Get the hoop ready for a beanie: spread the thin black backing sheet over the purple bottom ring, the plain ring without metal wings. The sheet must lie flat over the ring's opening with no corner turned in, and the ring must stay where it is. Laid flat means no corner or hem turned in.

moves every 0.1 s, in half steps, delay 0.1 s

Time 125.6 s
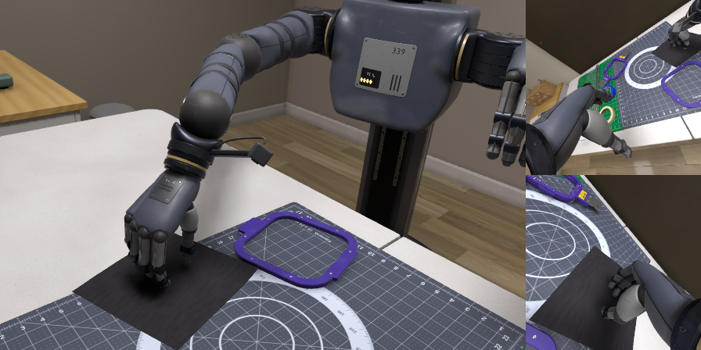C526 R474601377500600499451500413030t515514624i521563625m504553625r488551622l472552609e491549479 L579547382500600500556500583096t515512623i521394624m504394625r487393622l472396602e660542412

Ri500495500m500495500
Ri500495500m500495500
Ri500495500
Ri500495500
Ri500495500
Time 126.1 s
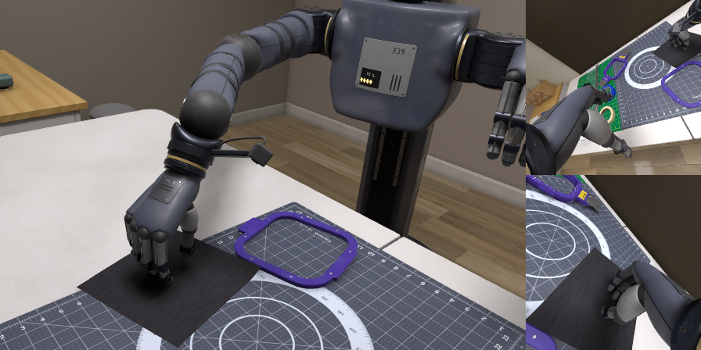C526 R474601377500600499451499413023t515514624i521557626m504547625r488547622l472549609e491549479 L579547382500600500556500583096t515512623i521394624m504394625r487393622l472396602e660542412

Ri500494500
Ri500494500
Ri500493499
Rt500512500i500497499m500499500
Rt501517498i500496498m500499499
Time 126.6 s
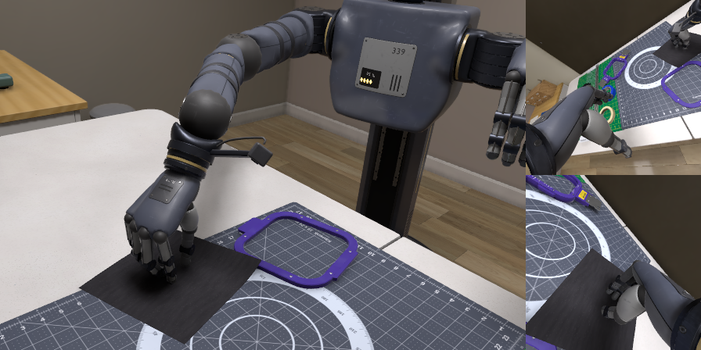C526 R475602378500600500451500413018t515514625i521549625m504546625r488547622l472549609e491549479 L579547382500600500556500583096t515512623i521394624m504394625r487393622l472396602e660542412

Rt500515500m500501500
Rt500513500
Rt500506500i500503501
Rt501510499i500500501m500499500
Rt501513497i500496499m500497499
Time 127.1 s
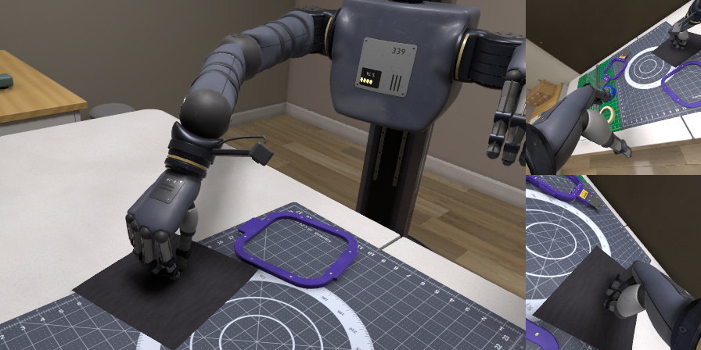C526 R475601378501600500451501413005t514528625i521549625m504546625r488547622l472549609e492549479 L579547382500600500556500583096t515512623i521394624m504394625r487393622l472396602e660542412

Rt502514496i500494498
Rt501511497i499494498
hold
hold
hold
R498500501
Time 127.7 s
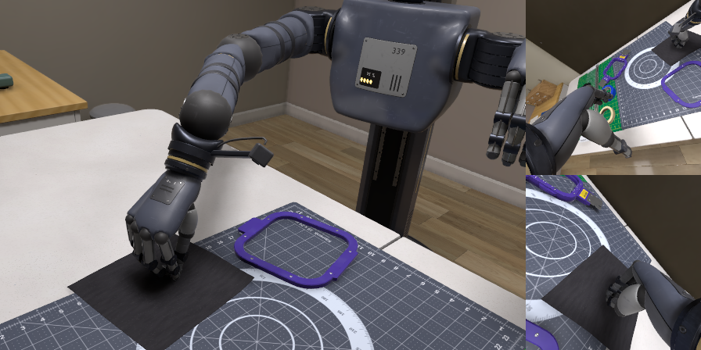C526 R475602378501600500451500413000t515536623i520546624m504544624r488547622l472549609e492549479 L579547382500600500556500583096t515512623i521394624m504394625r487393622l472396602e660542412

R500490500
R505470502
R512452508
R519450514
R522462517
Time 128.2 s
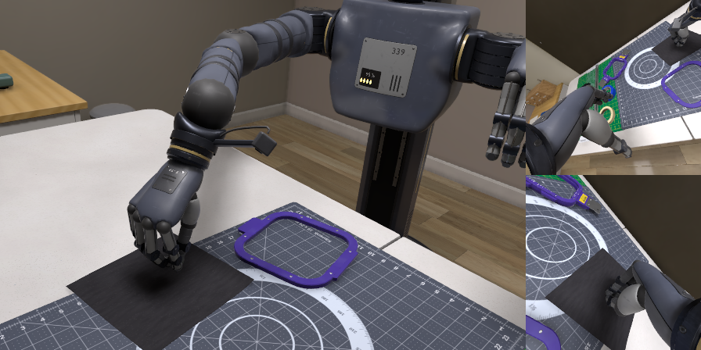C526 R476596378500600500451500413000t515537623i520546624m504544624r488547622l472549609e489546481 L579547382500600500556500583096t515512623i521394624m504394625r487393622l472396602e660542412

R517478510i500498499m500503500r500504500l500504500
hold
R501500502
Rt501502499i500499499m500502500
Rt501498501i500501500m500502501
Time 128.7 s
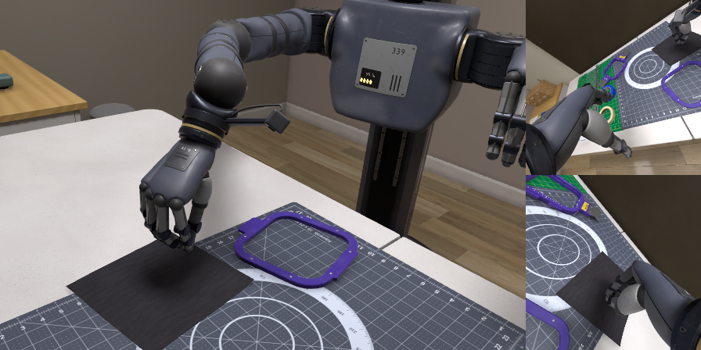C526 R479591381501600500451500413000t515538623i520548625m504547624r488550622l472553609e486543483 L579547382500600500556500583096t515512623i521394624m504394625r487393622l472396602e660542412

R497500499500502500500m500503501r500501500l500501500
R494506496501508502500t500491502i501510503m500511503r499510501l498509502
R489514494502514504500t500478502i501527503m500523502r499525502l497522503
R486522493502518504500t500470501i500536501m500539501r499535500l500531501
R486526493502520504500t500475500m500530499r501527499l501525498
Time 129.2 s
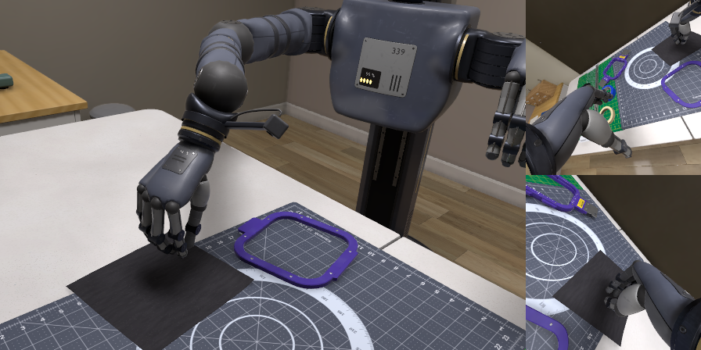C526 R477593380499600501445500416026t515523625i521565628m504564627r487566624l469568612e489544481 L579547382500600500556500583096t515512623i521394624m504394625r487393622l472396602e660542412

R491524495502516504500i500519498l503516497
R494518496502512504500m500507498r501508499l502510497
Rm500503499l501506498
R500502500500502500500
hold
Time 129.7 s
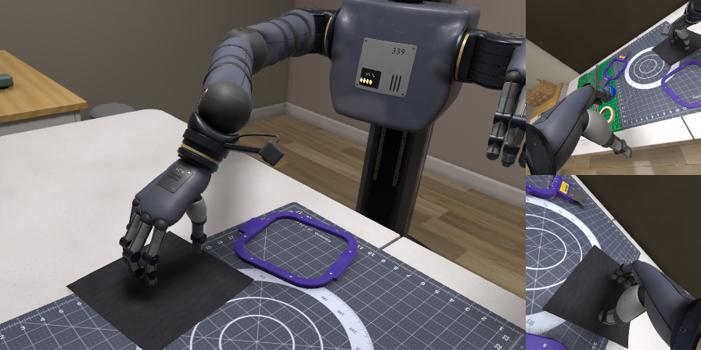C526 R476598379497600502436500423072t515503625i521590626m504590625r488590622l473591609e494546478 L579547382500600500556500583096t515512623i521394624m504394625r487393622l472396602e660542412

hold
hold
R500502500
R497506499
R497508499
R500508500
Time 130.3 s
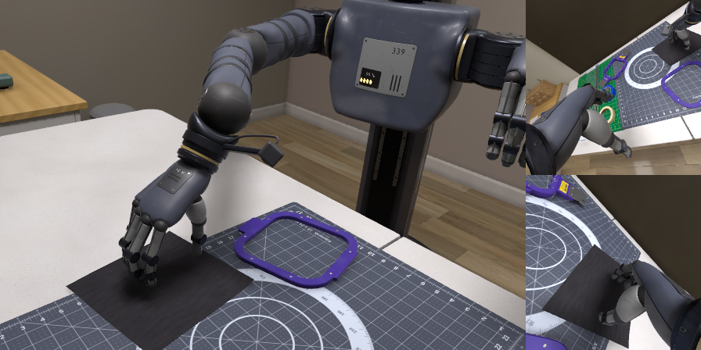C526 R475598379497600502436500423072t515503625i521590626m504590625r488591622l473590609e495546478 L579547382500600500556500583096t515512623i521394624m504394625r487393622l472396602e660542412

R500508500
R500508500
R500510500
R500512500
R500512500
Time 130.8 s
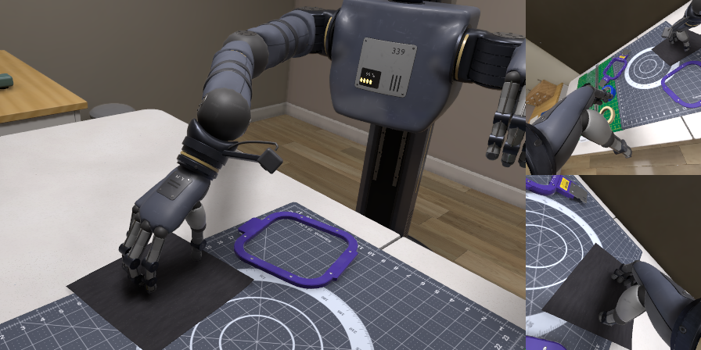C526 R475601379497600502436500423072t515503625i521590626m504590625r488591622l473590609e495548477 L579547382500600500556500583096t515512623i521394624m504394625r487393622l472396602e660542412

R500510500
R500514500t500502500m500499500r500495500l500497500
R500500500t501507500i500498500m500498500
Rt501512500i500495500m500496500
Rt501511500i500494500r500497500l499501499
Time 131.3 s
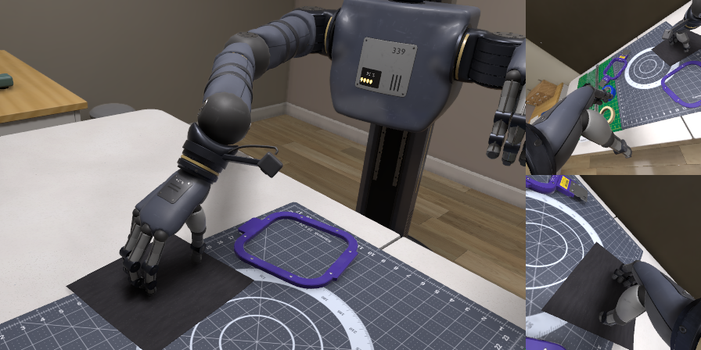C526 R475601379497600502436500423067t515507625i521589626m504589625r488587622l473585610e495548477 L579547382500600500556500583096t515512623i521394624m504394625r487393622l472396602e660542412

Rt500510500i500493500m500495500r500496500l499500499
Rt500509499i500493500m500494500r500494500l499498499
Rt500508499i500493500m500493500r500494500l499497498
R500504500t500501500i500496500r500493500l499496498
R501512502t499488500i500504500m500504500r500506500l500508499
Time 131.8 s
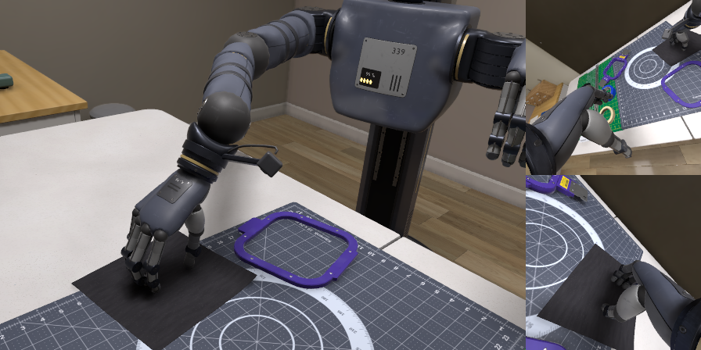C526 R475601378497600502436500423045t516520624i521581626m504581625r488580622l473580610e495548477 L579547382500600500556500583096t515512623i521394624m504394625r487393622l472396602e660542412

R501516502t499483500i500511499m500510500r500511500l500510500
R499516503t500483500i500513499
R499502498500500500500t500484500i500512499r500507499l500505499
Rt500484500i500505500m500503500
Rt500488499i500498500m500503500r500501500
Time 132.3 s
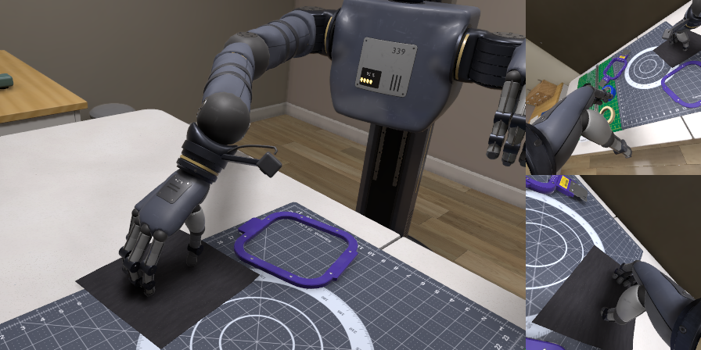C526 R475602379497600502436500423068t515508624i521593625m504588625r488590622l472590609e495548477 L579547382500600500556500583096t515512623i521394624m504394625r487393622l472396602e660542412

Rt500494499
Rt500502500
Rt500506501i500495501m500497501r500497500l500497500
Rt500508501i500492501m500495501r500496500l500495500
Rt500507500m500495500r500496500l500496500
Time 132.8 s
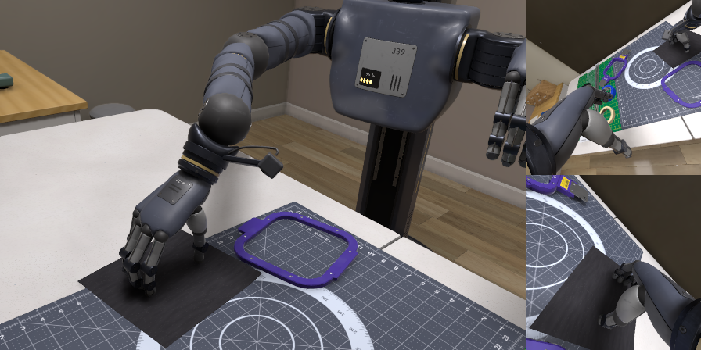C526 R475602378497600501436499423074t515501624i521589625m504589625r488589622l473588610e495548477 L579547382500600500556500583096t515512623i521394624m504394625r487393622l472396602e660542412

Rt500505500m500495500r500495500l499500499
Rt500505500i500496500m500495500r500495500l499503498
Rt500506500m500495500r500495500
Rm500495500r500495500l499508498
Rt500505500i500496500m500495500r500495500
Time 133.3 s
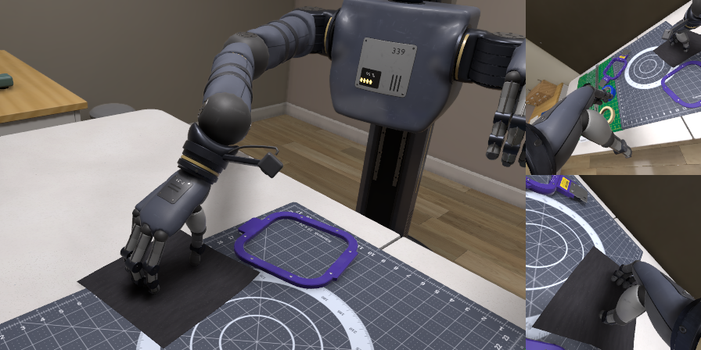C526 R475601378497600501436499423061t515507624i521583626m504583626r488583622l473582611e495548477 L579547382500600500556500583096t515512623i521394624m504394625r487393622l472396602e660542412

Rt500506500i500496500m500495500r500495500
Rm500495500r500495500
Rt500505500i500496500m500494500r500495500
Rt500505500i500495500m500494500r500495500
Rt500505500m500494500r500494500
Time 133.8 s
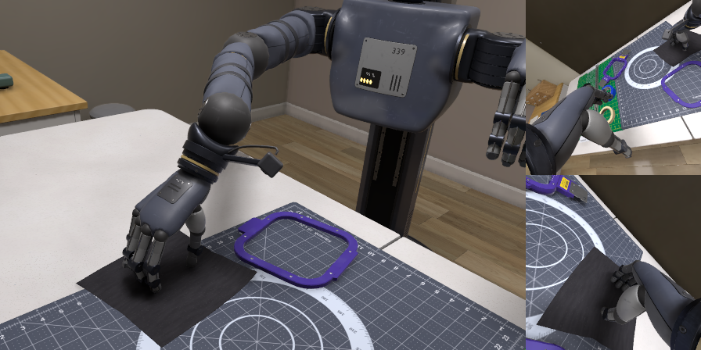C526 R475601378497600501436499423050t515513624i521581626m504575626r488575622l472590609e495548477 L579547382500600500556500583096t515512623i521394624m504394625r487393622l472396602e660542412

Rt500505500i500495500m500494500r500495500
Rt500504500i500494500m500494500r500495500
Rt500504500i500494500m500494500r500494500
Rt500504500i500493500m500494500r500494500
Rt500505500i500493500m500494500r500494500
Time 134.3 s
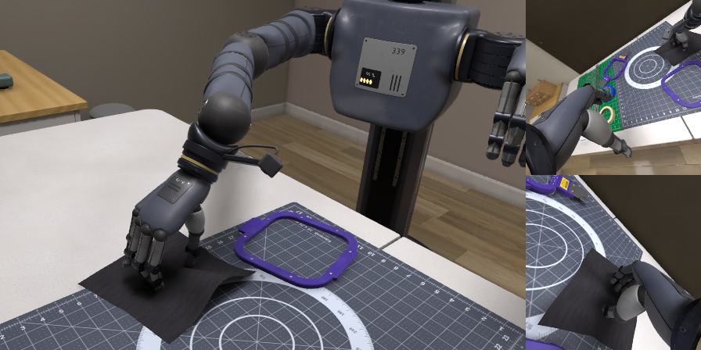C526 R475601378497600501436499423037t515518624i521575626m504565626r488566622l472590609e495548477 L579547382500600500556500583096t515512623i521394624m504394625r487393622l472396602e660542412

Ri500492499m500494499r500494500
Rt500505500i500492499m500494499r500494500
Rt500505500i500493500m500494500r500494500
Ri500495500r500494500
Rt501506500i500495500m500495500r500494500
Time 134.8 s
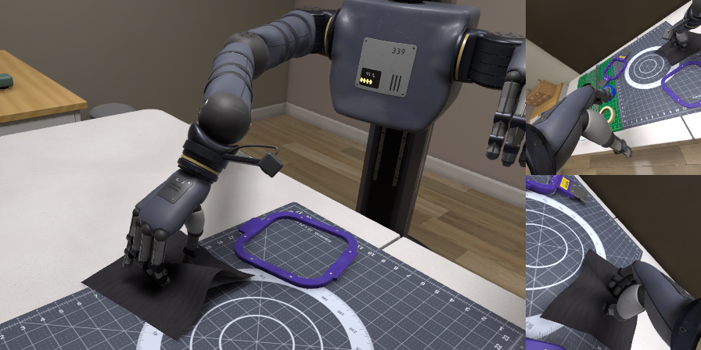C526 R475601378497600501436499423023t514523625i521565626m504556625r488557622l472590609e495548477 L579547382500600500556500583096t515512623i521394624m504394625r487393622l472396602e660542412

Rt501506500i500493500m500494500r500494500
Rt501506500i500494500m500494500r500494499
Rt500507500i500494500m500494500r500495499
Rt500507499i500493499
Rt500507499i500493499
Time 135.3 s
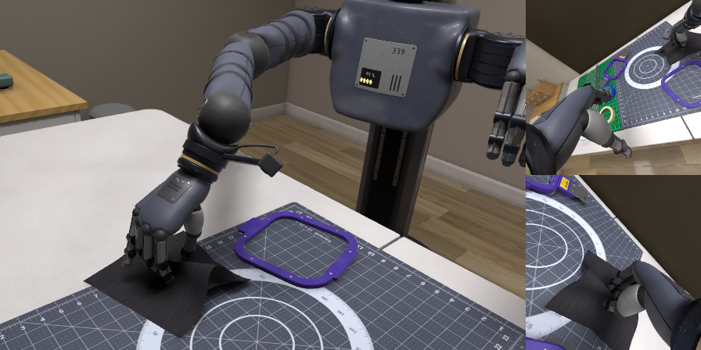C526 R475601378497600502436499423009t515528625i521557626m504548626r488548621l472590609e495548477 L579547382500600500556500583096t515512623i521394624m504394625r487393622l472396602e660542412

Rt500507499i500494499
Ri500495500
Rt500505500i500496500
Rt500505500i500496499
Rt500506500
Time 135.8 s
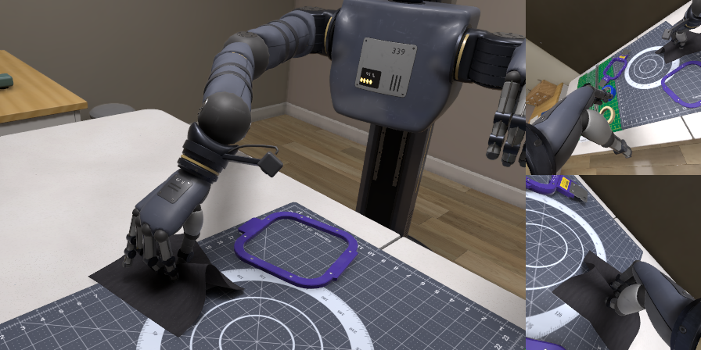C526 R475601378497600502436499423000t515534625i521550625m504547626r488547621l472590609e495548477 L579547382500600500556500583096t515512623i521394624m504394625r487393622l472396602e660542412

Rt500503499i500499500
Rt501509497i500497499m501497498
Rt502514495i499494497m501495497
Rt502517495i499492497
hold
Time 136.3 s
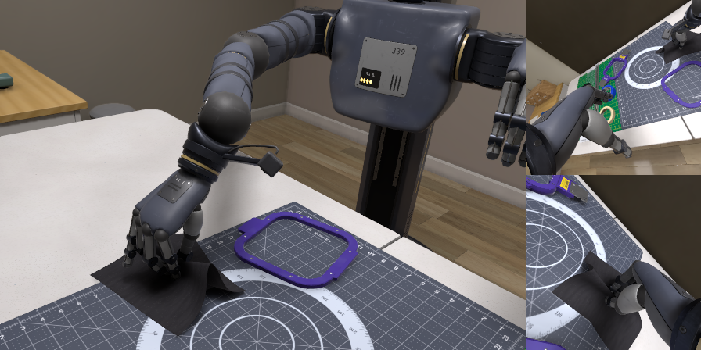C526 R475601378497600502436499423000t515535625i521548625m504548626r488547621l472590609e495548477 L579547382500600500556500583096t515512623i521394624m504394625r487393622l472396602e660542412

hold
hold
hold
R498496501
R501486502
R506466504
